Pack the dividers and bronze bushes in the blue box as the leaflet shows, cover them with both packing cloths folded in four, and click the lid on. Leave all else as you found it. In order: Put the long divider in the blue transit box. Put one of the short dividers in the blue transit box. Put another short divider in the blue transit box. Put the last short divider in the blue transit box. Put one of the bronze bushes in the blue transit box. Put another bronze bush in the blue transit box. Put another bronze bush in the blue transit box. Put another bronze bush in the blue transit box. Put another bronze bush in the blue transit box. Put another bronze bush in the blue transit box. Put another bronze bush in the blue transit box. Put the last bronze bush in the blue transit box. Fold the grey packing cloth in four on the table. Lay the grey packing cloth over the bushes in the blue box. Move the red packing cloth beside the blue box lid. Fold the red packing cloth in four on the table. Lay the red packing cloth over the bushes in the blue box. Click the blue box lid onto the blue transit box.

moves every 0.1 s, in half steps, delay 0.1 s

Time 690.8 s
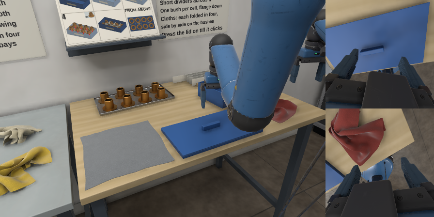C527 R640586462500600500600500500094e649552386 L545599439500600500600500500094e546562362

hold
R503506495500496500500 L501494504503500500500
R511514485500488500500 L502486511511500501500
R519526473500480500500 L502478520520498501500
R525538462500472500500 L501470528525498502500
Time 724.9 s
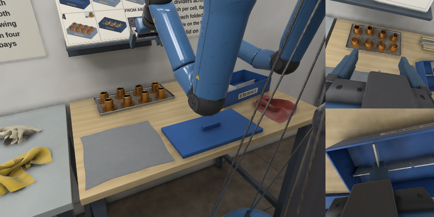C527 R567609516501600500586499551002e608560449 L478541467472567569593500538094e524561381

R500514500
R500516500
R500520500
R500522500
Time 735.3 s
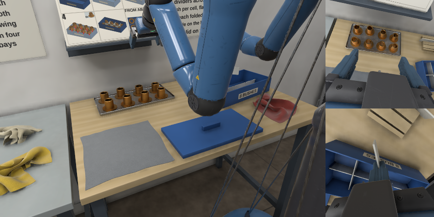C527 R571595540500600501550500586002e603554468 L478541467472567569593500538094e524561381

R535500467499534499500
R535500467499534499500
R533500468500536500500
R533500468500534500500
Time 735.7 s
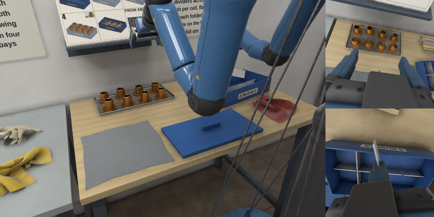C527 R577595534500600500569500572002e607557462 L478541467472567569593500538094e524561381

R529500472500530500500
R523500477500524500500
R514510485499514499500 L500500500
R506516495499506499500
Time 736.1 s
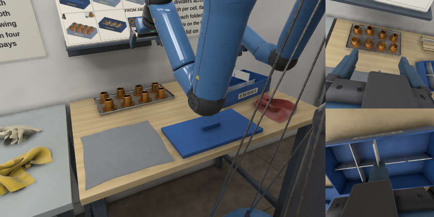C527 R584595528500600501584500554002e610559455 L478541467472567569593500538094e524561381

R501512499
R500504500
hold
hold
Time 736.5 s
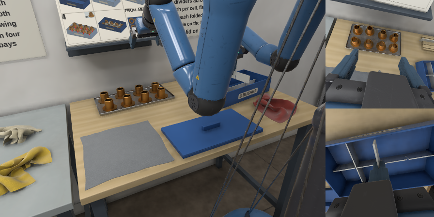C527 R584598527501600500586499552002e611559454 L478541467472567569593500538094e524561381

R500502500
R500506500
R500514500
R500522500
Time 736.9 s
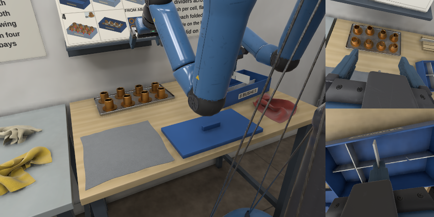C527 R584600527501600500586499552002e611560454 L478541467472567569593500538094e524561381

R500528500
R500530500
R500526500
R500522500
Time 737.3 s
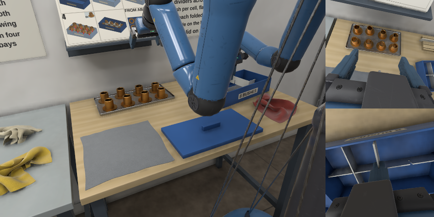C527 R584606527501600500586499552002e611560453 L478541467472567569593500538094e524561381

R500518500
R500514500
R500514500
R501514499
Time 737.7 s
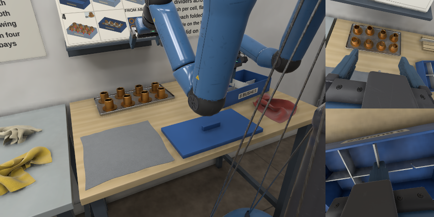C527 R584609527501600500586499552002e611560452 L478541467472567569593500538094e524561381

R500516500
R500520500
R500522500
R500520500
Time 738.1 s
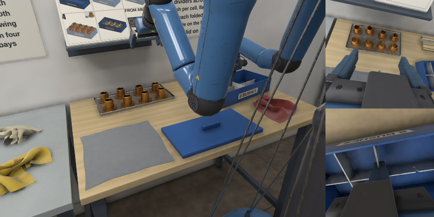C527 R584614527501600500586499552002e611560452 L478541467472567569593500538094e524561381

R501518499
R500514500
R500510500
R500508500
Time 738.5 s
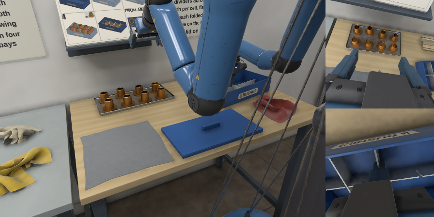C527 R584618527501600500586499552002e611560452 L478541467472567569593500538094e524561381

hold
hold
hold
R501502499499500501518
hold
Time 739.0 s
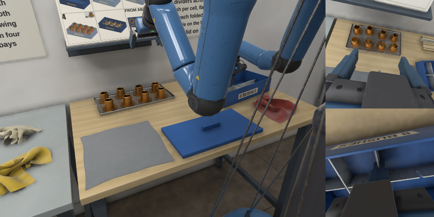C527 R584618527500600500586499552002e611560452 L478541467472567569593500538094e524561381

hold
hold
hold
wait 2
R500480500
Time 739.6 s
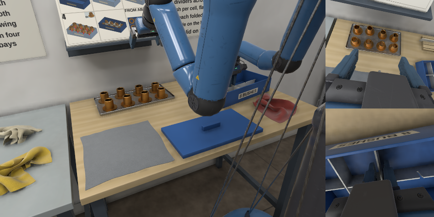C527 R585618527500600500586500552020e612560452 L478541467472567569593500538094e524561381

R500458500
R500438500
R497424500
R493430507500494500500
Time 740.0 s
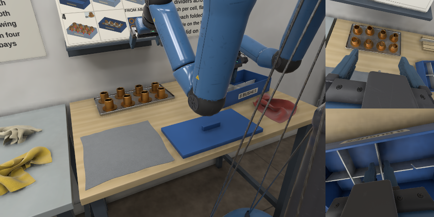C527 R584605527500600500586500552020e611560453 L478541467472567569593500538094e524561381

R485446516500486500500
R477466526500478500500
R470480532500470500500
R467490535499466499500
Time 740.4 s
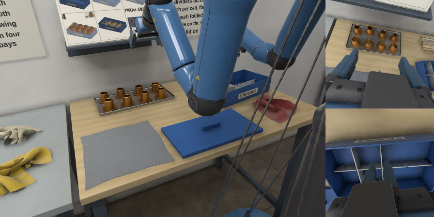C527 R580596532500600500576500565020e608558460 L478541467472567569593500538094e524561381

R465492536500466500500
R465492536500468500500
R467490535500468500500
R467490535501466501500
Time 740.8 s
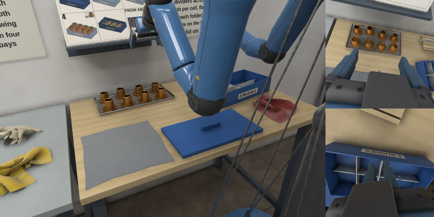C527 R572595541500600500557500582020e603553469 L478541467472567569593500538094e524561381

R465492536501466501500
R465492536500466500500
R467492538500468500500
R467490538500468500500
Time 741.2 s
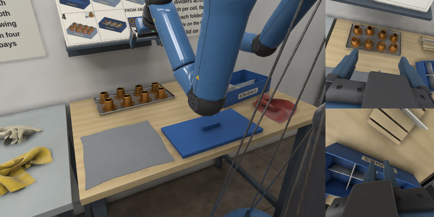C527 R564593549500600500533500594020e598548478 L478541467472567569593500538094e524561381

R465490536501466501500
R467492535501466501500
R467492535500468500500
R465490536500468500500
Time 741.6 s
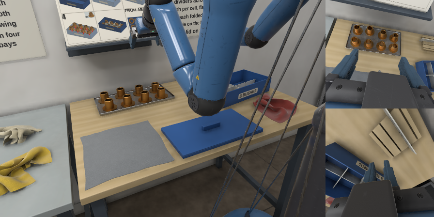C527 R557592557500600499508501600020e592540486 L478541467472567569593500538094e524561381

R465490536503466500500
R465492536503466500500
R465492536500466500500
R467490538500468500500
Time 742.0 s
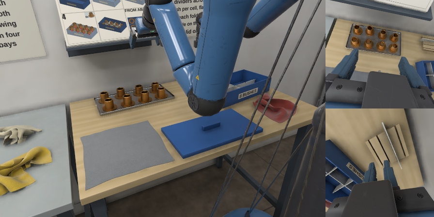C527 R549590565500600500481500598020e586530495 L478541467472567569593500538094e524561381

R468490536501468501500
R474492528501474501500
R482494519500482500500
R490496509500490500500
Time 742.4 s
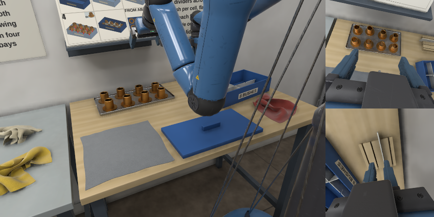C527 R543589572500600500462500593020e581516502 L478541467472567569593500538094e524561381

hold
hold
hold
hold
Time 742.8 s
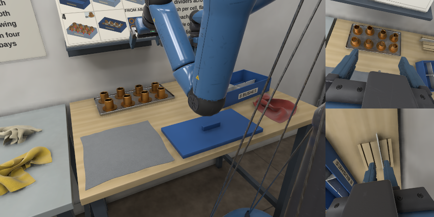C527 R543588572500600500461500592020e580515503 L478541467472567569593500538094e524561381

R500508500e501510499 L500508500e500506500
R500522500e501522499 L500522500e500520500
R500534500e501536499 L500534500e500534500
R500544500e500540500 L500544500e503542497
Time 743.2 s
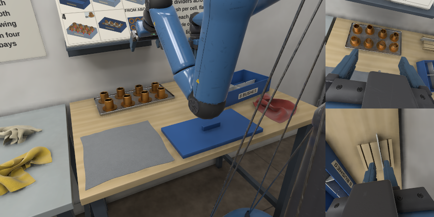C527 R543593572500600500461500592020e580520503 L478546467472567569593500538094e524565381

R500554500e498536504 L500554500e506544492
R500548500e500538503 L500548500e503542495
R500542500e500540500 L500542500e500540500
R500538500e501542499 L501538499e499540501
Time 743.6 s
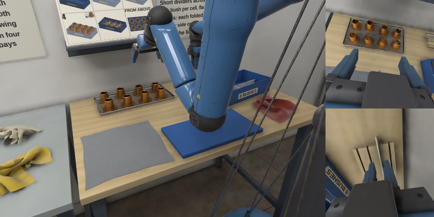C527 R543604572500600500461500592020e580528503 L478557467472567569593500538094e525575380

R500538500e501544499 L501538499e499540501
R500542500e500542500 L500540500e499540501
R500542500e500542500 L500542500e500542500
R500536500e501546499 L500538500e498542504
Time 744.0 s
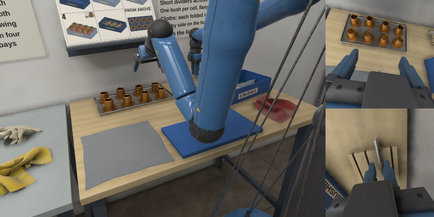C527 R543613572500600500461500592020e580538503 L478566467472567569593500538094e525585380

R500526500e502550496 L499526499e494538511
R500514500e503530497 L499512499e494522508
Re501508499 Le499504501
L501500499
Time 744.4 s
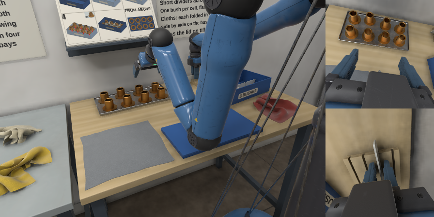C527 R542617572500600500461500592020e580544503 L478570467472567569593500538094e524590381

hold
hold
R500500500500500500480
hold
hold
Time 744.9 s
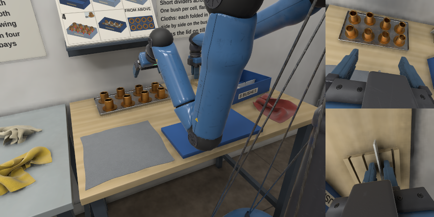C527 R543617572500600500461500592020e580544503 L478570467472567569593500538094e524590381

hold
hold
hold
hold
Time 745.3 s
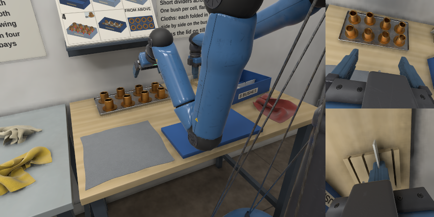C527 R543617572500600500461500592002e580544503 L478570467472567569593500538094e524590381

hold
R501498499 L500498500
R501488499e501494499 L500488500e500488500
R500476500e500474500 L501474499e500474500
R500462500e500464500 L501462499e499464501
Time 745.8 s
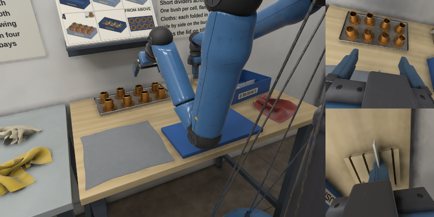C527 R543614572500600500461500592002e580542503 L478567467472567569593500538094e524587381

R501450499e502468496 L501452499e495460507
R501450499e502466496 L500452500e495458507
R500458500e500460500 L500460500e499460501
R500464500e500462500 L500464500e500462500
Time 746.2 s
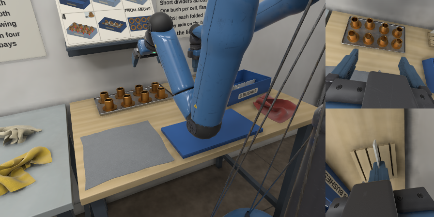C527 R543604572500600500461500592002e580534502 L478557467472567569593500538094e523578382

R500464500e500464500 L500462500e500462500
R500464500e500464500 L500462500e500462500
R500464500e500464500 L500464500e501462499
R501464499e500464500 L501466499e501462499
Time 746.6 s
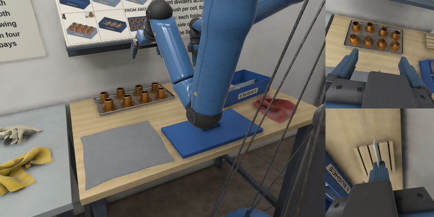C527 R543596572500600500461500592002e580525502 L478549467472567569593500538094e523570383

R501462499e501464499 L501462499e501462499
R500464500e500462500 L500464500e501462499
R500474500e499458501 L499474499e506464492
R500486500e499472501 L499488499e506478489
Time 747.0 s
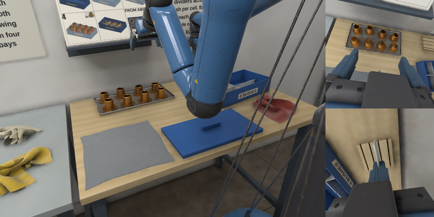C527 R543589572500600500461500592002e580517503 L478542467472567569593500538094e523562382

R500496500e501490499
hold
hold
hold
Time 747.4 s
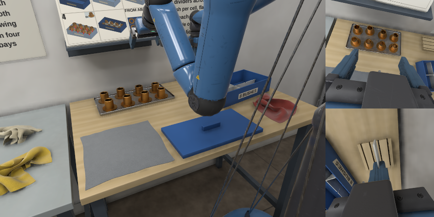C527 R543588572500600500461500592002e580515503 L478541467472567569593500538094e524561381

R510500494500508500500
R524500484500518500500
R540504475500526500500
R550504472500532500500
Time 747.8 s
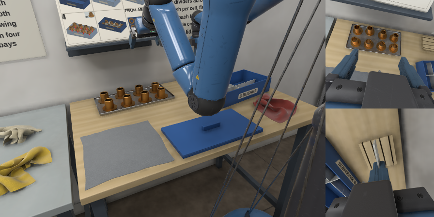C527 R546589570500600500470500595002e583521500 L478541467472567569593500538094e524561381

R553506469500534500500
R553506469500536500500
R554506471499536499500
R551506471499536499500
